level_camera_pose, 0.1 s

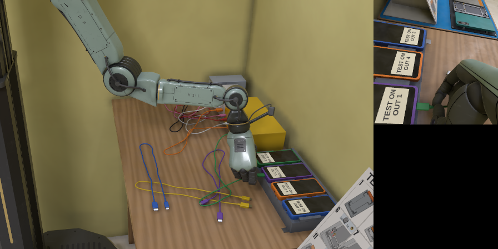R 248 790 1090, 32 90 29, -13 35 -93, 0, tips 18 50 128, 25 63 132, 8 54 77, -13 51 69. Base. Camera 830, 2 49 87, 100 -5 0
R562698522532590529487535407000t500500500i500500500m500500500r500500500 B500500500

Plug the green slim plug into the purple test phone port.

R562697523532590529488535407000t504490501i499509499m500499509r500497511
